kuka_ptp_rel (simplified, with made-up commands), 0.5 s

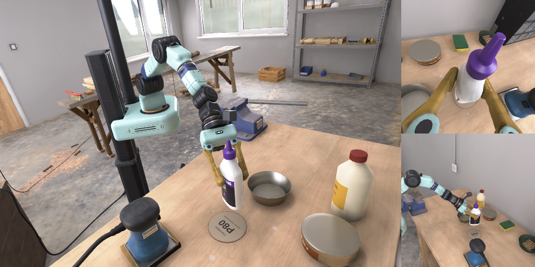R joints 58 47 88 -108 19 -57, 270 -471 151, 13 -80 -59, -99 -15 0, 40. Torso joints 796. Camera 198 -920 502, 3 89 -46, 99 -9 -12

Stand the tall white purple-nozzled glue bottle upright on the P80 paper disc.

PTP_REL {A1 2.04, A2 6.78, A3 -1.05, A4 -13.11, A5 2.64, A6 14.14}
GRIP(34.0)
